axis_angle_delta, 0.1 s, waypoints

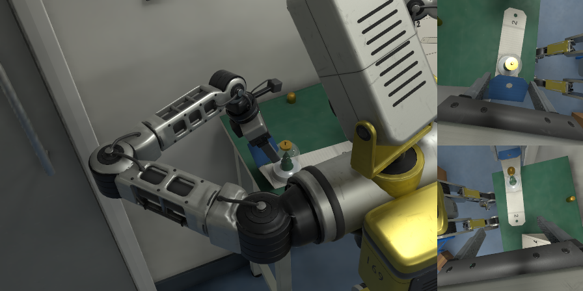R 342 -172 214, 0 43 -90, 100 0 0, 110. L 378 61 121, -7 -37 -93, -98 18 1, 80. Base. Camera -425 404 1024, 68 -19 -71, -38 -92 -12

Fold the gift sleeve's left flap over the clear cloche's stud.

right position: 0.0 0.1 0.0; rotation: 0.83 0.33 -0.46 0.7
left position: 0.8 4.2 -3.9; rotation: -0.99 0.05 0.09 5.1; gripper: 7.6
base: 0.0 0.0 0.0
